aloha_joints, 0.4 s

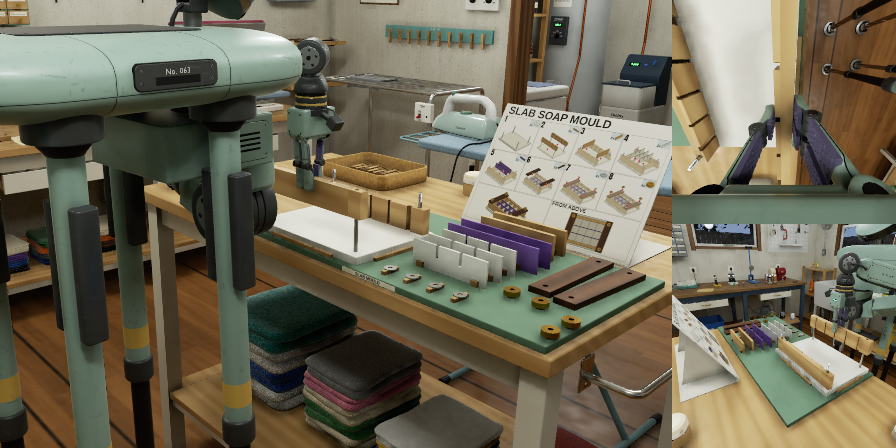R joints -88 106 53 131 52 104 42, 492 77 990, 1 0 -100, -100 9 -1, 20. Torso joints 585. Base. Camera -531 -917 1354, 71 64 -31, 67 -74 1
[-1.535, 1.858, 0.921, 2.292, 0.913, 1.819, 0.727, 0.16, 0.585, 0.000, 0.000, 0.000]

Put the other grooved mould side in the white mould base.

[-1.536, 1.852, 0.929, 2.301, 0.921, 1.814, 0.724, 0.08, 0.585, 0.000, 0.000, 0.000]
